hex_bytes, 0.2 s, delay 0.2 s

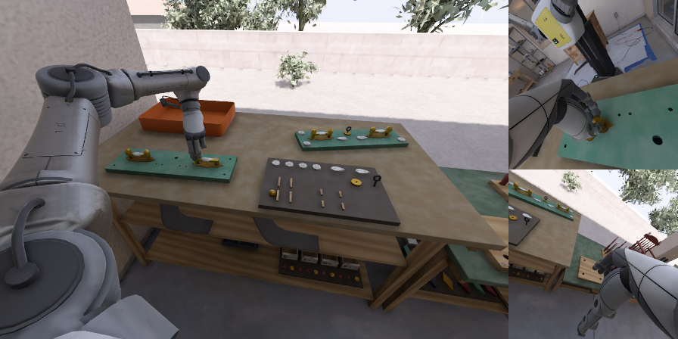R 613 228 82, 0 100 0, 49 0 87, 104, tips 9 -10 133, 25 112 135, 7 113 135, -11 113 131. L -214 416 611, 0 100 0, -32 0 95, 13, tips 16 -36 134, 26 -66 136, 7 -64 135, -11 -47 60. Base. Head 29 39. Camera 483, 0 63 78, 100 0 0

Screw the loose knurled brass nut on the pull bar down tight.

8008008008008008000008008008008008008008008008008008008008018048077FB80F3FED757FE80D8028057F48058007E2804800800800800800800800800
